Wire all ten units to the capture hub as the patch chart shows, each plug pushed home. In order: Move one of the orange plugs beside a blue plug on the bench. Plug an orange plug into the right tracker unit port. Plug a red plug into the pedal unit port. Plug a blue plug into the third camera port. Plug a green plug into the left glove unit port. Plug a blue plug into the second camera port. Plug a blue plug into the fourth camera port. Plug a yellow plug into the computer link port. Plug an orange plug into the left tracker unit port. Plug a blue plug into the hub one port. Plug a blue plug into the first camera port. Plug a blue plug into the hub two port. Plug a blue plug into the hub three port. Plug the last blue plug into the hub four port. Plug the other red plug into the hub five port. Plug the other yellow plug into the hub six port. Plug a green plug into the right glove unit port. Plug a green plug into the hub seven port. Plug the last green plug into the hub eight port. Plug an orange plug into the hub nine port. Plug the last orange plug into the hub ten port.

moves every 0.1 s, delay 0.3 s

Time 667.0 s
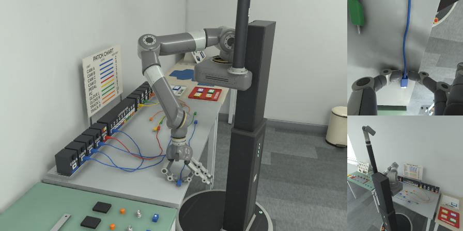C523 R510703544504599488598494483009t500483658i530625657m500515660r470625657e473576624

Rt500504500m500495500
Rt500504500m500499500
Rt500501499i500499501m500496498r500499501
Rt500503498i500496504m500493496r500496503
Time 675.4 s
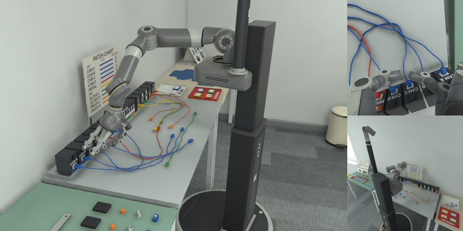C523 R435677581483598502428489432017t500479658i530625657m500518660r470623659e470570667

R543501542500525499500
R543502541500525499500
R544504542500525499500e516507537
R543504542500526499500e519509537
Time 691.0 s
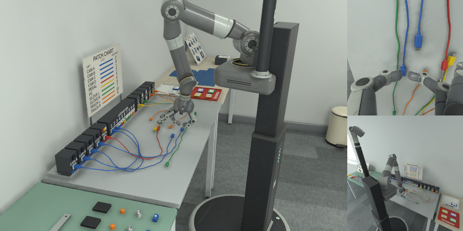C523 R513697665492599513403489522011t500481657i530622660m500516659r470623658e499536630

R501504500
R500504500
Rt500498502i500501499r500504496
R496503501t500497503
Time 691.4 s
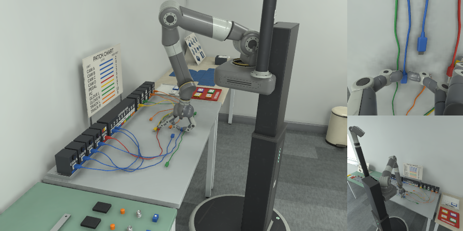C523 R513701665492599513403489522010t500483656i530624658m500516660r470622660e497540629

R493503501
R491503502t500497504r500503497
R491504502t500497504r500503497e499502503
R495507501t500497505e498506501
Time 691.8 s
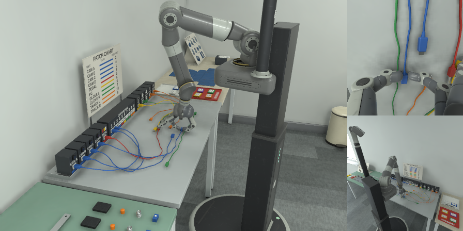C523 R513701665492599513403489522011t500482656i530625657m500516660r470622660e497540629

R499509500e497510499
Rt500498504r500503497e498509499
Rt500496505
R499505501t500495506
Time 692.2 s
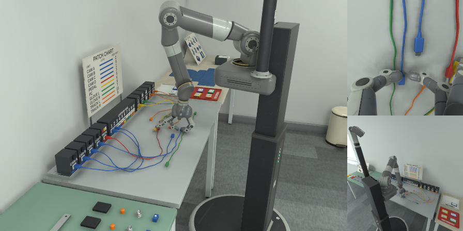C523 R512702665492599513403489522010t500483655i530625657m500516660r470621660e497540630

Rt500494506r500503497
Rt500493507
Rr500503497
R499504501t500492508r500503497
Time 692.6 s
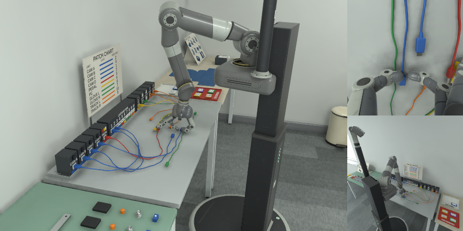C523 R512702665492599513403489522009t500484655i530625657m500516660r470620662e497541629

R499500500t500491508r500506494
R501496499t500491509
R504498499499499500500t500491507
R504501498t500498501
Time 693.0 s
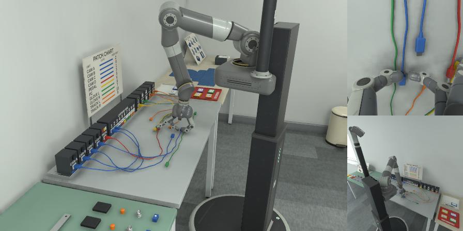C523 R511701665492599513403489522010t500483657i530625657m500516660r470618663e497540629

R503503499500499500500t500503496
R502506499t500504496
R500506500t500503496
R498504500t500502498e499507497
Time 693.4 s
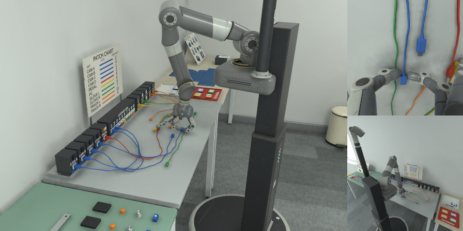C523 R513701665492599513403489521015t500478661i530625657m500516660r470619662e497540629

R497503500t500502499e499504497
Rt500502500e499502499
hold
R498502500t500501501
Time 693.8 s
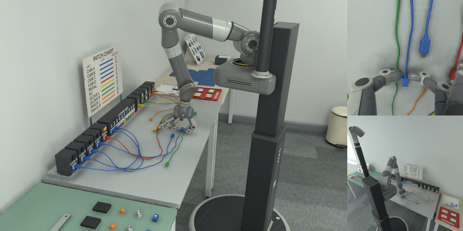C523 R514702664492599513403490520013t500481656i530625657m500516660r470619662e497542628

hold
Rt500501502
Rt500499502m500496500
Rm500495500
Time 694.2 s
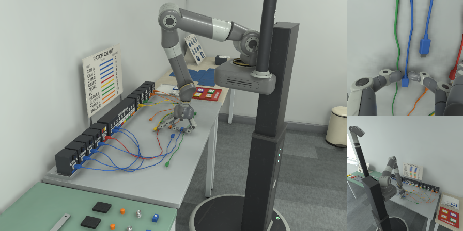C523 R514703664492599513403490520012t500481656i530625657m500516660r470619662e497542629

Rt500498501
Rm500495500
Rm500495500
Rm500495500
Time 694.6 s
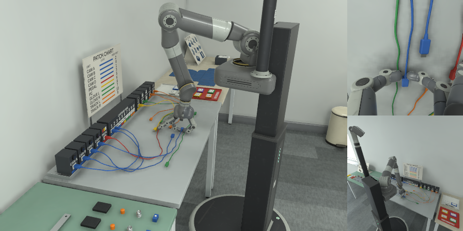C523 R514702664492599513403490520008t500481657i530625657m500512660r470619662e497542629

R498502500m500495500
Rm500495500
Rt500501501m500499499
Rt500503501i500497502m500497498r500504496
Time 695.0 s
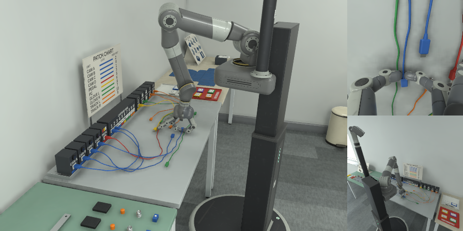C523 R513703664492599513403490520003t500480656i530625657m500507660r470619662e497542629

R498500500t500505500i500493506m500495497r500500499
R496490501t500505499i500493506m500494496r500496503
R492478500500497501500t500505498i500492506m500493496r500495504
R483467497500488501500t500505498i500492506r500496503
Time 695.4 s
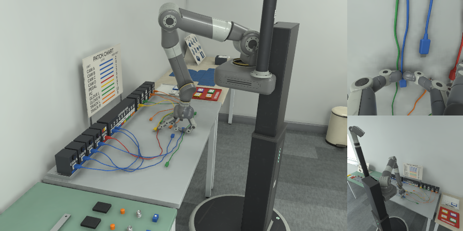C523 R513702664492599512403490520000t500482657i530622659m500505659r470617663e497542629

R472463494500478501500i500492506r500497502
R461466492499470500500i500492505e520460503
R455471491499466500500i500492505e519466512
R457478492499468501500t500505498i500492505m500492496r500501499e515474521
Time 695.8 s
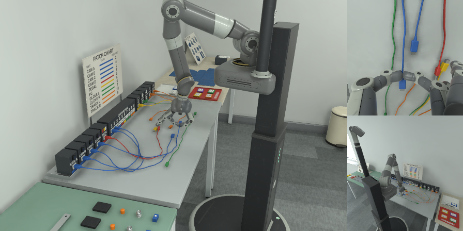C523 R506689663488599511401488502000t500483657i530612667m500505660r470609669e503527629

R462484492499472501500i500492505e511482529
R467488494499476501500e509487533
R476493496499484501500
R485498497499490500500
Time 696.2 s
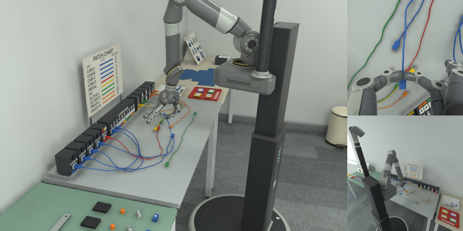C523 R487679658484599503412487455000t500483657i530603673m500504660r470604673e509515637

R489500497499493500500
R491501498499493500500
R491501497499492500500e506503537
R489499498499493501500e510504546
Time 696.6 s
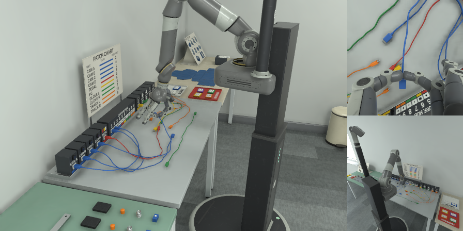C523 R479677657484599499422486439000t500483658i530599675m500504660r470603673e511513649

R487498499500493501500e511507548
R489499499500492501500e510509541
R489499498499492501500e508509531
R484501496499489500500e505514530
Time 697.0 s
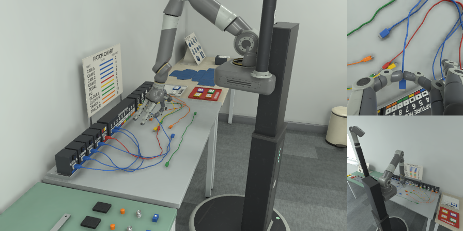C523 R474677656484599497430486430000t500483658i530599675m500504660r470603673e515515667

R476504495499485500500
R472506495498482500500
R469507495498480500500e502535534
R461512497499480501500e496544527
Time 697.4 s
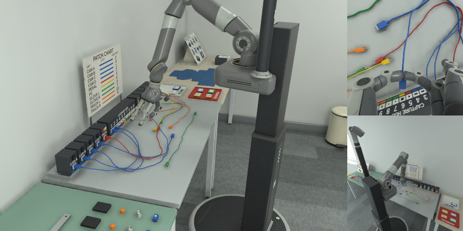C523 R466678654484598493444485419000t500483658i530599675m500504660r470603673e517522682

R453518500499481501500
R458519503499488501500e486540504
R470516505499495501500e488527497
R481510504e492518497
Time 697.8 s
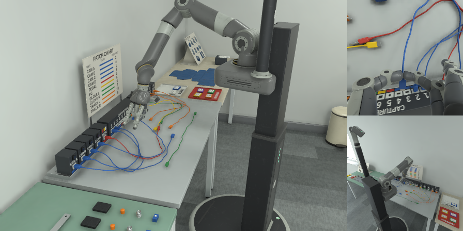C523 R449683653487598487470484406000t500483658i530599675m500504660r470603673e515541694

R489506503e496509498
R494503502e498504499
R498502501e499503500
R499500501501500501500e499500499
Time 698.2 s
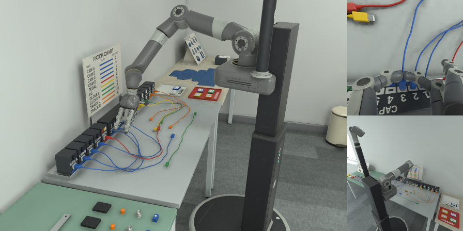C523 R439688654488598485474483405000t500483658i530599675m500504660r470603673e511550693

hold
hold
hold
R500500501500498497500
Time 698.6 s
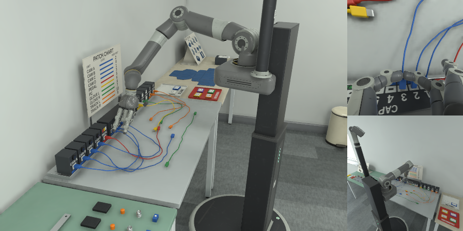C523 R438689655487598486475483405000t500483658i530599675m500504660r470603673e511551693

R499501502498495493500
R497503503497495491500
R496503503497496492500
R496503501498497495500
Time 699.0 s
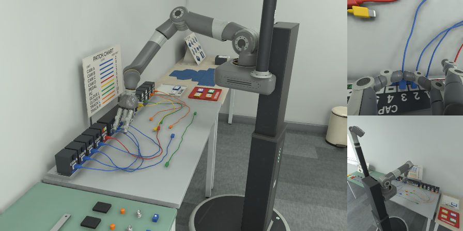C523 R438689655493599485477483404000t500483657i530599675m500504660r470603673e511554693

R497503500
R498503500500500499500
R498503500
R497502500501500500500
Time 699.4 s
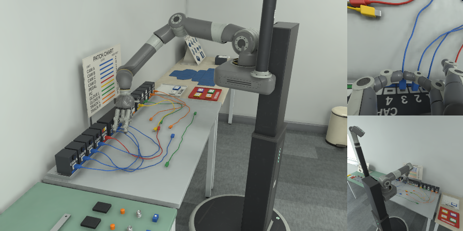C523 R437690656501598482480482404000t500483657i530599675m500504660r470603673e509560692

R497500501504500499500
R497498500507500502500
R496497498508501508500
R496497498508501512500
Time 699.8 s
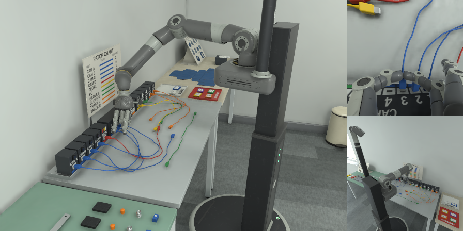C523 R436691656503599484480485403000t500483658i530599675m500504660r470603673e507561690

R495497498508501511500
R493498498505500509500
R492498500497499506500
R492498503490499504500
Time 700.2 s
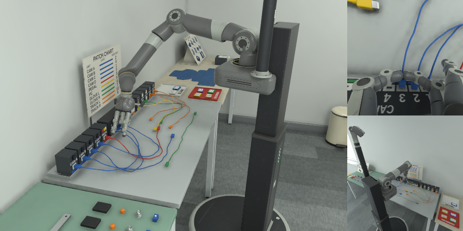C523 R435691655489599496480494402000t500483658i530599675m500505660r470603673e506551684

R491499505489499504500
R489499504492499503500
R489498502496499502500
hold
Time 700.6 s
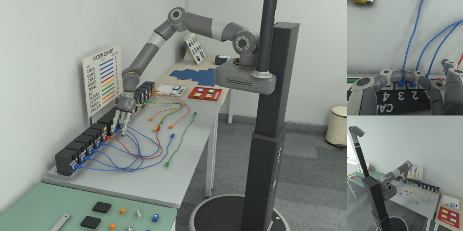C523 R434691655483598486480483403000t500482658i530599675m500505660r470603673e510554691

hold
R497499500t500507497m500491495
R501499500t500505497i500504497m500495496
R501500499t500501498i500513492m500505498r500512491
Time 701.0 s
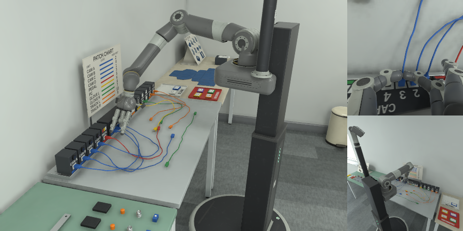C523 R433691655483597483481480404000t500482658i530599675m500505660r470603673e511556694

Rt500498499i500520487m500512499r500520485
Rt500497500i500521485m500514501
R501497499t500497500i500512490
R506487499500502500500t500497500i500507494m500505501r500508493
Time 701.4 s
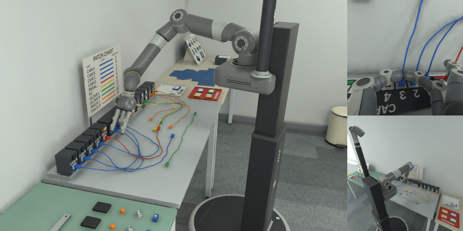C523 R433691655482597483481480404004t500482658i530611668m500509659r470610669e511555694

R513477498500506500500m500501500
R524479497501514499500t500499500r500505496
R534488496501521498500t500500501r500505496e495449465
R536492495501524498500t500501500r500503497e490447447
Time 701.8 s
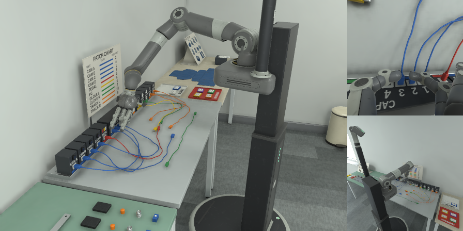C523 R436686654481597484477479405017t500479658i530625657m500519660r470621661e513548694

R534492495502524498500t500501500e491456444
R534494496502523498500r500502498
R533496497501522498500
R532498496501522498500
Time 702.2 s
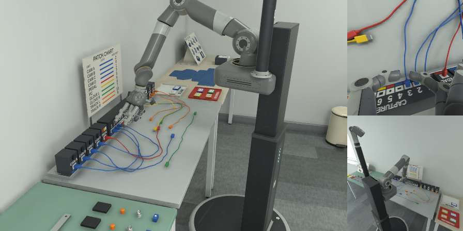C523 R451681652479597492446482418017t500479658i530625657m500519660r470622659e510527674

R532500495501521498500
R533501495501521498500
R539504495501526497500
R546507495501532497500
